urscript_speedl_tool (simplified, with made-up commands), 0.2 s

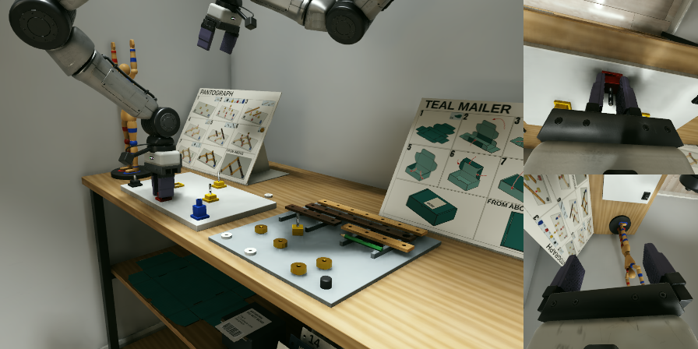R -128 -60 1192, -35 93 13, -50 -6 -86, 94. L -250 298 980, -1 100 -7, -65 5 76, 21. Camera 336, 0 25 97, 100 1 0

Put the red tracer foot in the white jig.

right: speedl(in_tool([0.000, 0.000, 0.000, 0.00, 0.00, 0.00]), a=5)
right: rq_move(0)
left: speedl(in_tool([0.006, -0.006, 0.012, -0.18, -0.17, 0.00]), a=5)
left: rq_move(255)
